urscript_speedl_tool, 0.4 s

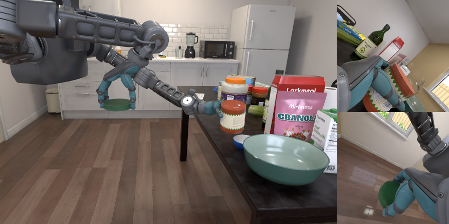R -146 190 670, 0 100 -1, -99 1 16, 78, tips 15 1 124, 21 93 125, 4 94 125, -13 89 122. L 272 282 916, 36 8 -93, -93 16 -34, 93, tips 14 9 124, 20 -100 126, 3 -99 126, -13 -99 123. Base. Camera 423, 1 30 95, 100 -2 0

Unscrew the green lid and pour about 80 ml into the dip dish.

speedl(in_tool([0.000, 0.000, 0.000, 0.00, 0.00, 0.00]), a=5) # right
rq_move(89) # right
set_thumb([0.000, 0.000, 0.000]) # right
set_index([0.000, 0.000, 0.000]) # right
set_middle([0.000, 0.000, 0.000]) # right
set_ring([0.000, 0.000, 0.000]) # right
speedl(in_tool([-0.011, -0.096, -0.017, 0.63, -0.46, 0.23]), a=5) # left
rq_move(47) # left
set_thumb([-0.002, -0.007, -0.002]) # left
set_index([0.002, 0.011, 0.001]) # left
set_middle([0.001, -0.004, 0.000]) # left
set_ring([0.000, -0.007, -0.001]) # left
set_base([0.000, 0.000, 0.000])
